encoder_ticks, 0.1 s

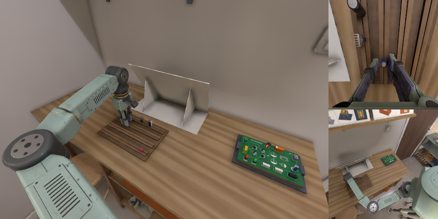R joints -60 94 85 81 87 96 100, 784 197 41, 0 0 -100, -86 51 0, 25. Torso joints 618. Base. Camera 242 1 540, 78 1 -62, 1 -100 0
1366,3121,3010,2965,3033,3138,3184,25,618,0,0,2048

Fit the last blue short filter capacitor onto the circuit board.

1364,3119,3012,2967,3035,3135,3184,25,618,0,0,2048
